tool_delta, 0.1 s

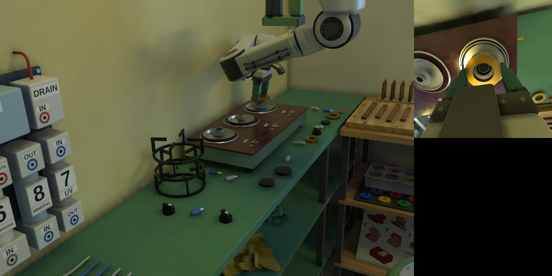R 199 515 1773, -12 99 7, 52 0 85, 75. Base. Camera 658, -2 37 93, 100 6 0

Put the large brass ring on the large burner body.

R498501512500500500491 B500500500
